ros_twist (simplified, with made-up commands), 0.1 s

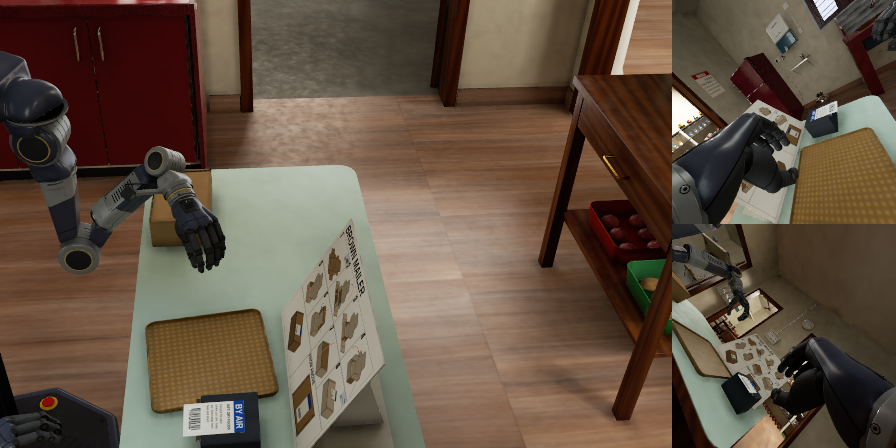R 473 -249 910, 50 71 -50, -1 59 81, 26, tips 15 27 124, 21 67 125, 4 67 125, -13 68 121, -28 70 109. L 444 229 939, 39 -26 -88, -76 45 -47, 36, tips 15 -22 125, 21 -72 125, 4 -73 125, -13 -73 122, -27 -75 109. Base. Camera 1265 -832 2054, -34 72 -60, 89 46 4

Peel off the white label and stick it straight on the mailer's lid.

right_twist: {linear: {x: 0.000, y: 0.000, z: 0.000}, angular: {x: 0.00, y: 0.00, z: 0.00}}
right_gripper: {position: 0.026}
right_thumb: {thumb_x: 0.000, thumb_y: 0.000, thumb_z: 0.000}
right_index: {index_x: 0.000, index_y: 0.000, index_z: 0.000}
right_middle: {middle_x: 0.000, middle_y: 0.000, middle_z: 0.000}
right_ring: {ring_x: 0.000, ring_y: 0.000, ring_z: 0.000}
right_little: {little_x: 0.000, little_y: 0.000, little_z: 0.000}
left_twist: {linear: {x: 0.000, y: 0.000, z: 0.000}, angular: {x: 0.00, y: 0.00, z: 0.00}}
left_gripper: {position: 0.035}
left_thumb: {thumb_x: 0.000, thumb_y: 0.000, thumb_z: 0.000}
left_index: {index_x: 0.000, index_y: 0.000, index_z: 0.000}
left_middle: {middle_x: 0.000, middle_y: 0.000, middle_z: 0.000}
left_ring: {ring_x: 0.000, ring_y: 0.000, ring_z: 0.000}
left_little: {little_x: 0.000, little_y: 0.000, little_z: 0.000}
cmd_vel: {linear: {x: 0.000, y: 0.000}, angular: {z: 0.00}}
